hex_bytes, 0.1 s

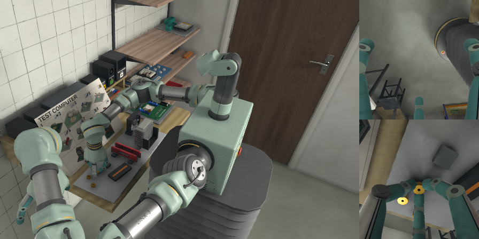R -246 983 869, 0 100 0, 90 0 -44, 13, tips 0 -14 147, 12 7 147, -14 8 147. L -255 704 472, 0 100 0, 9 0 100, 142, tips 0 82 147, 71 -41 147, -71 -41 147. Base. Camera 1011, 7 60 79, 99 -12 0

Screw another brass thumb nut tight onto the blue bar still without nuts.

8C47F979481A800731FFE800800800800800800800800800800800800800800800000800800800800800800800800800800800800
